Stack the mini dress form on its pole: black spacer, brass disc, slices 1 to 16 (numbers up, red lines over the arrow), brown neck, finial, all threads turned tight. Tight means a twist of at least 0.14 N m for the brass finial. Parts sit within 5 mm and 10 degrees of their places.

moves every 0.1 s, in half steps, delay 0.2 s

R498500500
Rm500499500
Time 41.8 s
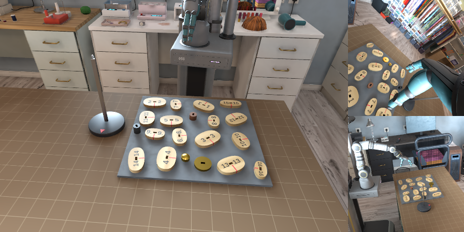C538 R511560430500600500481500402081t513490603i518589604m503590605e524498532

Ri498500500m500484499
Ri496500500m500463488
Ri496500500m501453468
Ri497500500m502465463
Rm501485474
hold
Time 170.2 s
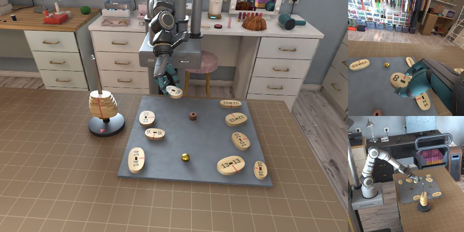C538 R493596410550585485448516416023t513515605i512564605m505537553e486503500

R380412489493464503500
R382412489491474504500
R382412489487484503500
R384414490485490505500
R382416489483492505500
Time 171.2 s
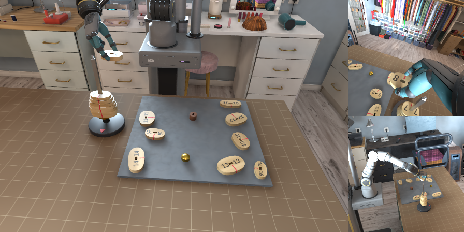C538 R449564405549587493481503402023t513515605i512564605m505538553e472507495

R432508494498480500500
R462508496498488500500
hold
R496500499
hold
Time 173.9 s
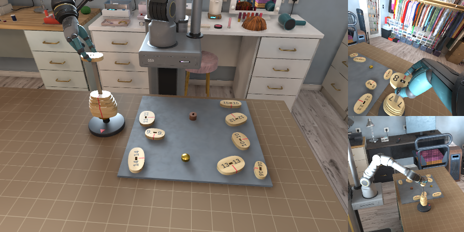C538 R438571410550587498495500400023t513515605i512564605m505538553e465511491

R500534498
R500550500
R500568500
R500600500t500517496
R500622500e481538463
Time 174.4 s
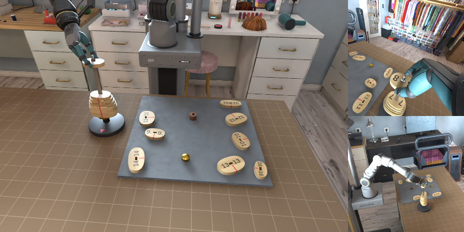C538 R438577410550586498495500400023t513515605i512563605m505538553e464513490

R500618500
R500596500
R498560500
R500534500
R498520500
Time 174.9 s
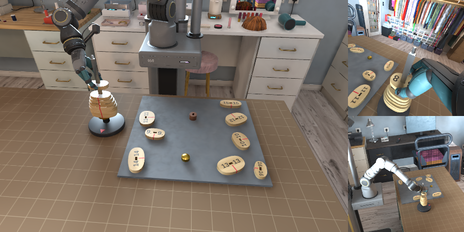C538 R438596410550586498496500400024t512514604i512563605m505538553e461519484

R500516500
hold
hold
hold
hold
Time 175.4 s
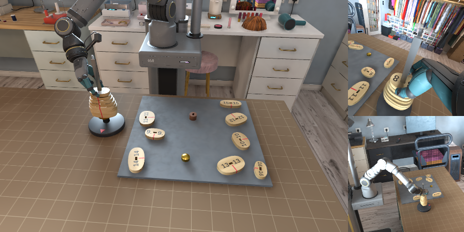C538 R438601410550587498495500400024t512514604i512563605m505538553e460520483

R500498500t501513498i502488498
R500494500t500505500i500496500
R500476500t500499500i500501500
R498450500t500499500i500501500
R498414500t500498500i500501500
R496382499t500498500i500502500
R496360501t500495500i500505500m500500501
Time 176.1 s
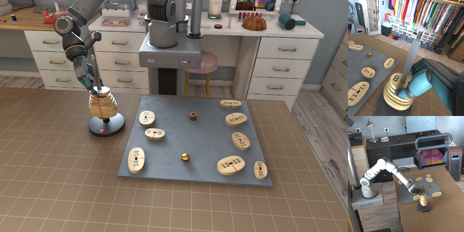C538 R438597410550587498495500400027t512512605i512565605m505538553e461518485

R496348499t500492500i500508500m500499505
R505346497t501494500m500498506
R520352494m500499506
R555382483m500500505
R592422472500502500500i501501500
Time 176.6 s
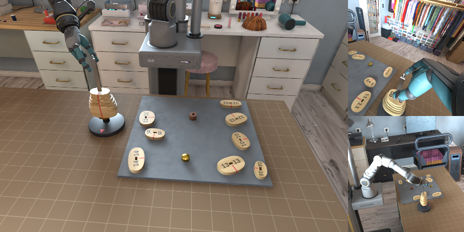C538 R437571410550587498495500400037t512505605i512573605m505536558e466511492

R618482464500504500500
R622534463500506500500
R603584469500506500500m500500501
R583616475500506500500
R563638481500506500500
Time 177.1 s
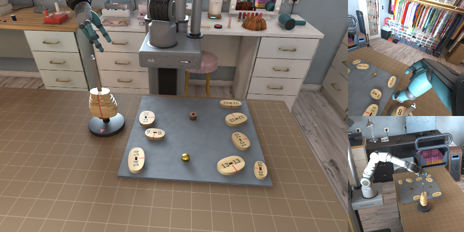C538 R452560405550587497494500400038t513504605i513574605m505536562e472507496

R555646483500506500500e507522458
R550650484500506500500
R550652484500506500500
R550652486500506500500
R550652486500506500500
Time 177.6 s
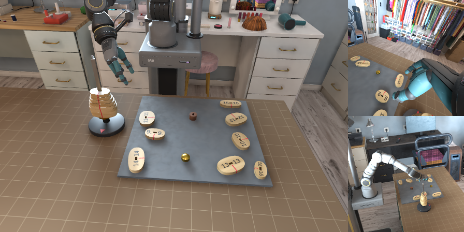C538 R467587400550586495490500401038t513504605i513574605m505536563e474511488

R550650486500506500500
R552644485500506500500
R548626486
R541602488500504502500
R528566494
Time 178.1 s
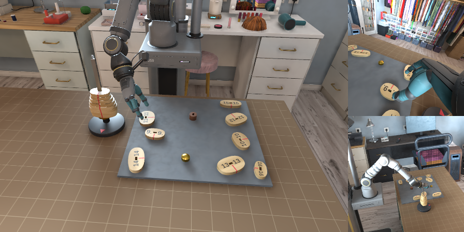C538 R477616397550586493486500401038t513504605i513574605m505536563e472522477

hold
R505512497500502500500
hold
hold
R500500500
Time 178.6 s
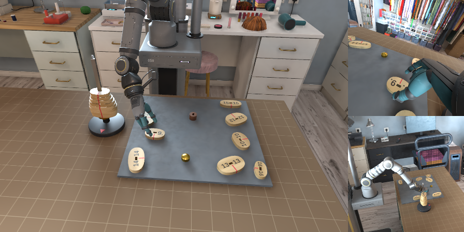C538 R481626396549587492485500401038t513504605i513574605m505536563e472526473

R500502500t500502500i500498500
R504512501t500503500i500496500
R508524500t500501500i500499500
R508532500t500504500i500496500m500500499
R506534499t500499500i500501500m500501500
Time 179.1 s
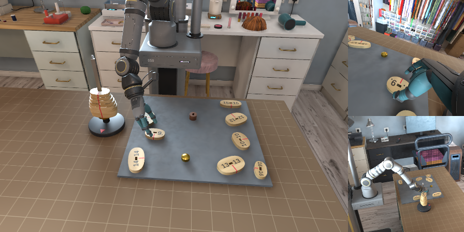C538 R482628396549587492485500401035t513506605i513572605m505536563e472527472

R502526500t500499500
hold
hold
Rm500499500
hold
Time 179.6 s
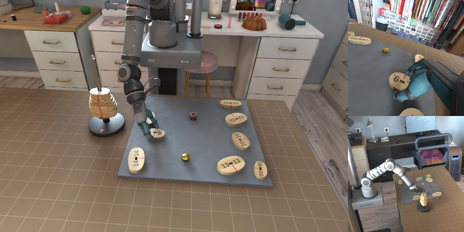C538 R482633396550587492485500401036t513506605i513572605m505537563e472530471

hold
R500500500t500505500i500495500
R500502500t500511500i500489500
Rt500503500i500497500
Rt500508499i500492499m500500498
Rt501513498i501487498m500500497
R500498500t501516497i501484497
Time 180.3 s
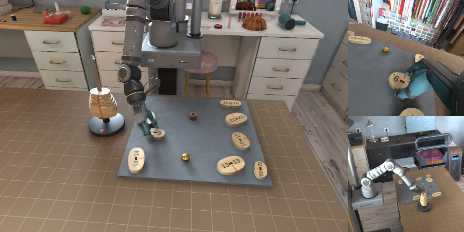C538 R482633396550587492485500401027t513511605i513566605m505536562e472531470

R498482500t501517497i502483497m500500497
R496460499i502482497
R487430501m500500497
R475404503500498500500
R462382506
R453370508500496500500m500500497
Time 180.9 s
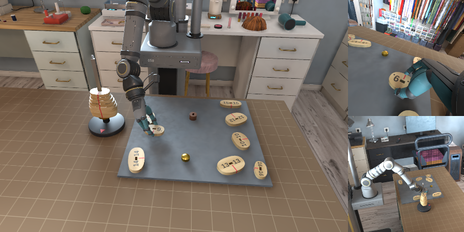C538 R482627396549587492485500401025t513513604i513565605m505536557e472528472

R447362509500496500500
R445360511500494500500
R445360509
R445360511502496500500m500501499
R445360509502496498500
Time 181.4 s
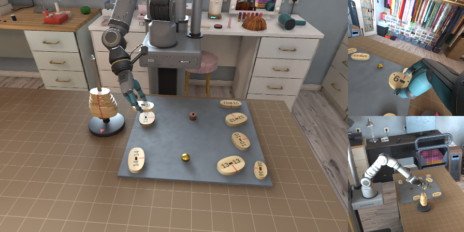C538 R473602397549587493487499401025t513513604i513565605m505536554e473516482

R445360509502496498500
R443360508500494500500e506480530
R441364510500494500500
R424378512500494500500
R406400517
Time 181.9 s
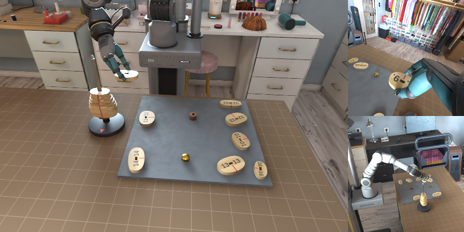C538 R461573399550587495490499400026t513513604i513565605m505537553e474508492

R383442520502496500500
R373482522500494500500
R381508520
R403518516
R436516511
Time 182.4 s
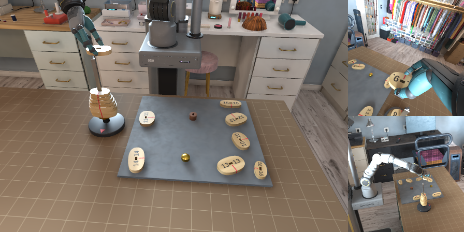C538 R441562402550587497494500400026t513513604i513565605m505537553e467512489

hold
hold
hold
hold
R508502512
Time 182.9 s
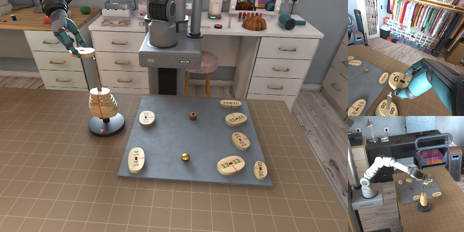C538 R433564404550587497494499400026t513513604i513565605m505537553e462515488

R517504524
R524506534
R525506536
R519508526
R511510517
R503512507
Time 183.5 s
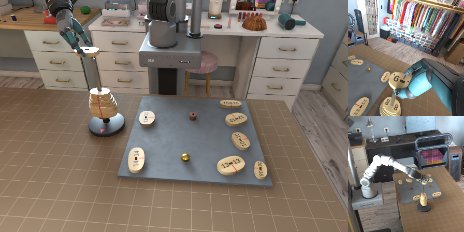C538 R436565408550587496494499400026t513513604i513565605m505537553e465511492

R500514502
R500514500
R500514500
hold
hold
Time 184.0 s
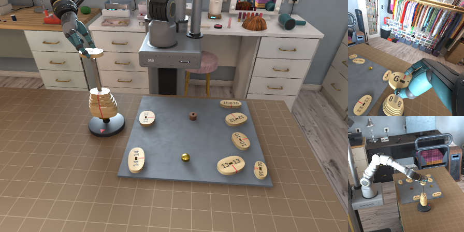C538 R437567410550587497494499400026t513513604i513565605m505537553e466510492

hold
hold
R500504500
R500510500
R500516500
R498518498
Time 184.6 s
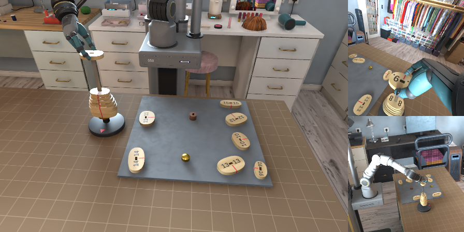C538 R437569410550587497494499400026t513513604i513565605m505537553e466510492

R498518498
R500518498
R500524500
R500534500
R500550500
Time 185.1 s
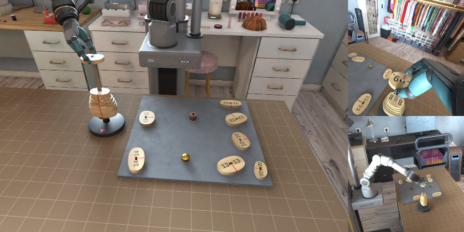C538 R437572410550587497494499400026t513513604i513565605m505537553e465511491

R500570500
R500594500
R500614500
R498604500
R500582500
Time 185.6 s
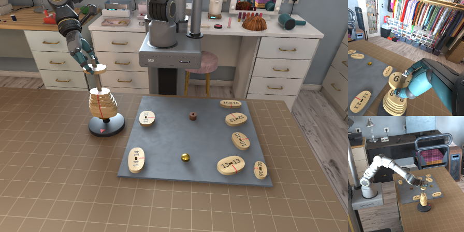C538 R437584410550587497494500400026t513513604i513565605m505537553e463514488

R500554500
R500534500
R500518500
hold
R500504500
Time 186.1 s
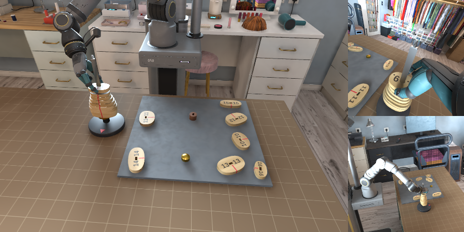C538 R437597410550587497494499400026t513513604i513565606m505537553e460518485

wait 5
R500502500
hold
hold
R500500500t500513498i501487498
R500494500t500504500i500496500
R500476500t500499500i500501500
R500450500t500499500i500501500
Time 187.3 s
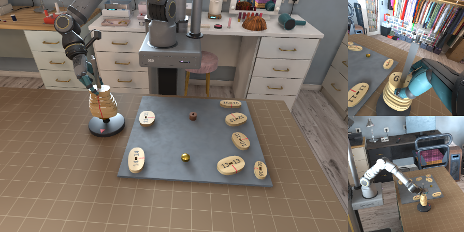C538 R437598410550587497494499400026t513513604i513565606m505537553e460518485

R498412500500502500500t500498500i500501500e524472520
R498380500500508500500t500498500i500502500
R502358500500516500500t500495500i500506500m500500501
R515352499500526498500t500490500i500511500m500499505
R548366494500534498500t500486500i500514500m500499506
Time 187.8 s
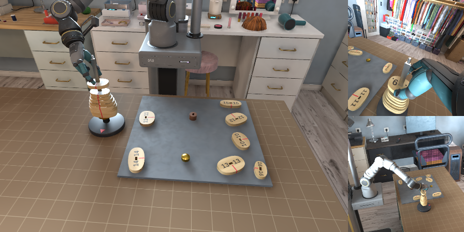C538 R437583410550587495491500400032t513509605i513569606m505537553e464513489

R584392487500540498500t500484499i500515498m500499506
R620430483499544496500m500500504
R641466479499548496500t500495499m500501503
R650498479499548496500
R654522477499546496500m500500501
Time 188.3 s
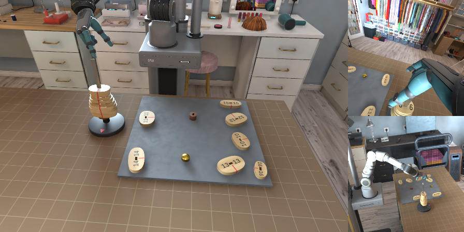C538 R452563407548586483466500406057t513491604i513585605m505536561e476502504

R650544477497540497500
R646560476497534497500
R638574476497522497500
R634584475497510495500
R630592476497494495500
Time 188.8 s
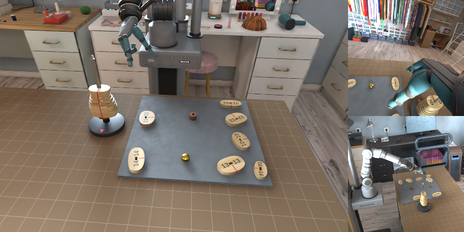C538 R480571402544585470443500418058t513491604i513585605m505536562e484500509

R626598476497482495500
R619596478499470496500
R613590477499462496500
R616584475499452494500
R618582472497442493500
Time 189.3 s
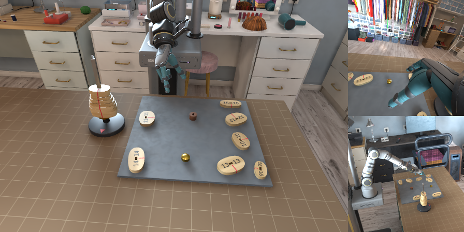C538 R504590398548584474453500412058t513491604i513585605m505536562e483505497

R623584471497436493500
R623586469497430493500
R623588469497432493500
R623592471497434493500
R622596473499442494500
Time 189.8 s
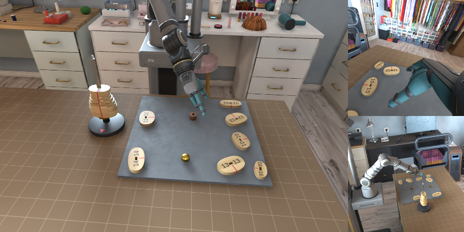C538 R528606394557582496491501400058t513491604i513585605m505536562e470522477

R622596473499450494500
R611588477499464496500
R594576481499476496500
R564554489
R536532493
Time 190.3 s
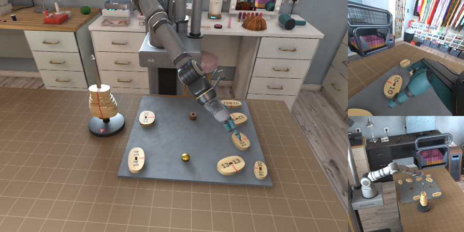C538 R550623389558580513522500402058t513491604i513585605m505536562e476546463

hold
hold
hold
hold
hold
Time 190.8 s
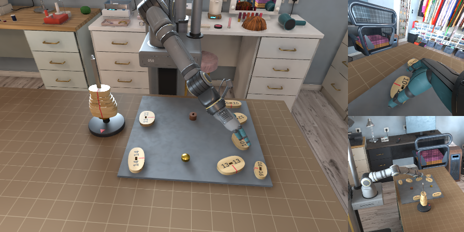C538 R555627389559580514524500403058t513491604i513585605m505536562e479551462

hold
R498498502
hold
R496496501
hold
R498498500
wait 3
R498510500t500501500i500502499
R498522500
R498532500
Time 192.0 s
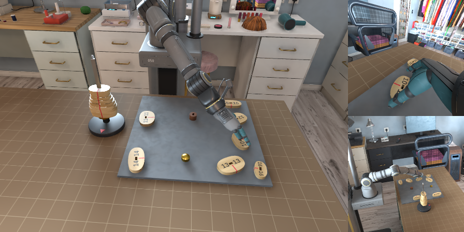C538 R555627389559580514524500403057t513491604i513585605m505536562e479551462

R498534500i500503499
R500526502
hold
hold
R498500500
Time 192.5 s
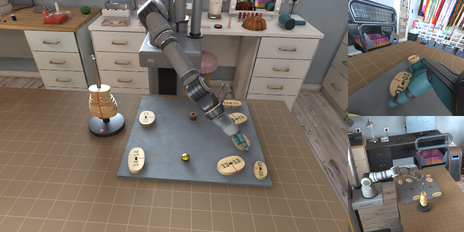C538 R555632389559580514524500403056t513492604i513584605m505536562e479555461

R498500500
hold
Rt500506501i500498500
R498500500t500508501i500496500
R498502500i500497500
Rt500502500i500503499
Rt500508502i500497501m500500499
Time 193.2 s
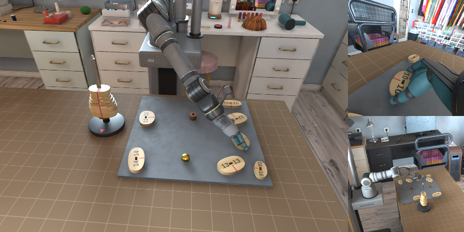C538 R554633389559580514524500403050t513496604i513581606m505536562e479556461

Rt500515502i500490502m500500497
R500498500t500519502i500486502
R500482500m500500497
R500458500500502500500t499517501m500500497
R500422502500510500500i500486502
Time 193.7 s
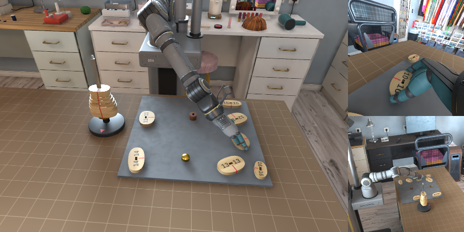C538 R554633389559580514524500403046t513499605i513580607m505536559e479556461

R498392502500520500500t500514500i500489501m500500497
R499366504500532500500t501506499i500495499
R499352504500538500500t501504499i500498499m500500498
R499344506502544500500t500498499i499503498m500500505
R499366504500538500500t499491499i499509498m500501506
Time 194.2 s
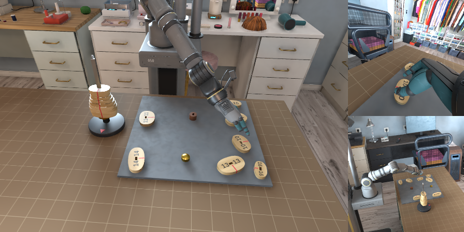C538 R555614389560580507511500401020t513516605i514562608m505537555e482537466

R498408502500526500500t499486500i499512498m500500506
Rt500489500i500511498
Rm500500502
hold
hold
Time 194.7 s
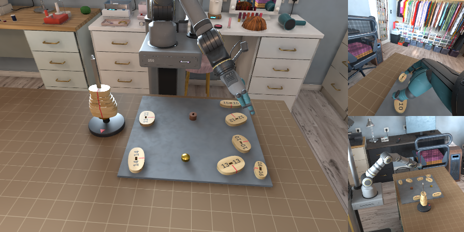C538 R554597389560580497495500400040t513503605i513575606m505536562e492522476

R494482511500500508500t500497500i500503500
R490462520503502517500t500492500i500508500
R484434536504504529500t500490499i500509499
R480412547504504538500i500507499
R477396552503506544500
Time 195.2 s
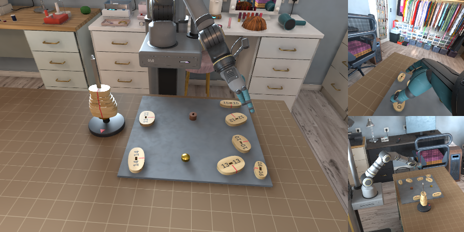C538 R553594391555584497494501400052t513495605i513584605m505537563e497518481

R474388556504506548500
R471388557504508550500
R471388557504508550500
R471390557504508550500
R472394555504508548500
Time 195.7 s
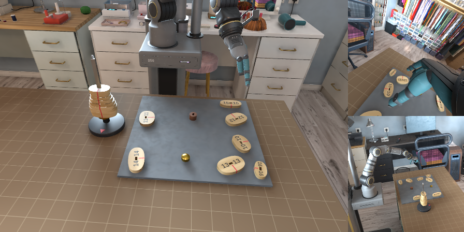C538 R549575402528596498491501400058t513492604i513587604m505537563e507508499

R476408548505508544500
R480426539503506535500
R487452524503504525500
R491474512
hold
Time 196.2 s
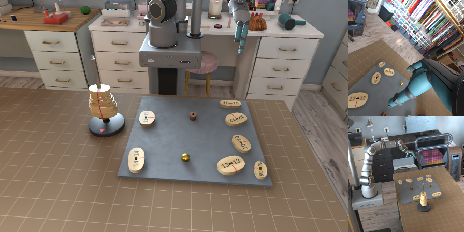C538 R544558410503600499486500401058t513492604i513587604m505537563e507505507

hold
hold
hold
R500526490500494492500t500499500i500501500
R505556478501490484500
R509594465501482474500t500499500
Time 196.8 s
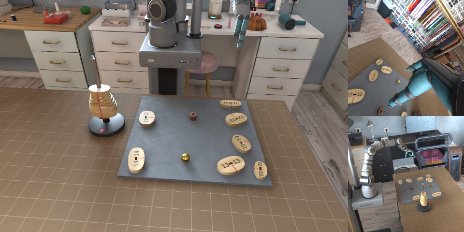C538 R543557411500600500486500401058t513492604i513587604m505537563e507506507

R514622454503478468500
R517638448504476462500
R516648444502474460500
R514650442503474458500
R514652442503474458500
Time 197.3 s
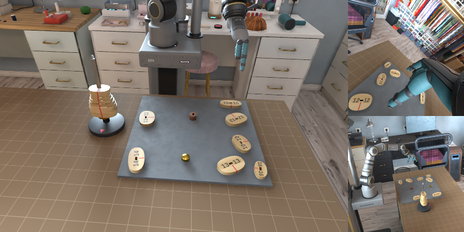C538 R546573405514599503497503400059t513491604i513587605m505537563e508508501

R514652442503476458500
R516650442503476458500
R517648440501476455500
R516640442501476455500
R512622445500480459500
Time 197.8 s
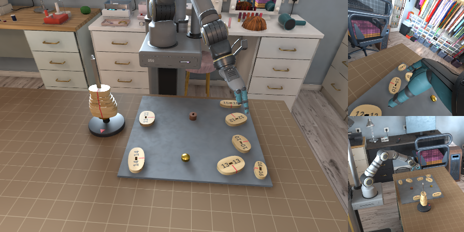C538 R551605394539591511517505402059t513491604i513587605m505537563e495526474

R508598455501486465500
R502564470499492477500
R499536484
R499514494499498494500
hold
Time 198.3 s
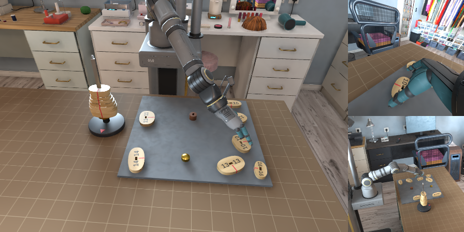C538 R554625386556581518529501404059t513491604i513587605m505537563e485551461

hold
hold
R498510500i500499500
R498522500t500501500i500499500
R498534500i500501500
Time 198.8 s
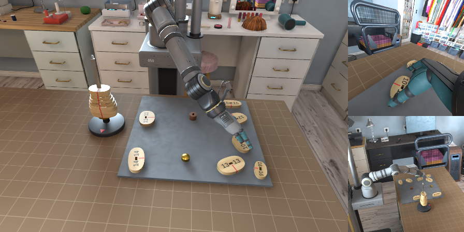C538 R554627385557580518530500405058t513491604i513586605m505537563e485552461

R500536502
R500526502
hold
hold
hold
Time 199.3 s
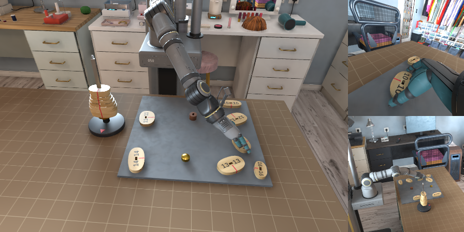C538 R554632386557580518530500405057t513492604i513586605m505537563e485556461

R498500500
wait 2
R500500500t500506501i500497501
R500502500t500508501i500495501
Ri500495500
Rt500505500
Ri500499501
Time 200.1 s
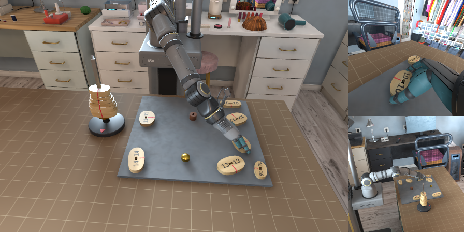C538 R554633385557580518530500405049t513498604i513582606m505537563e485557461

R498496500t499510501i500492502m500500498
R498480500498502500500t500515501i501483502m500500497
R498458500500504500500t500515501i500482502
R500422502500512500500t501518501i500485501m500500497
R497392503500522500500i500490500
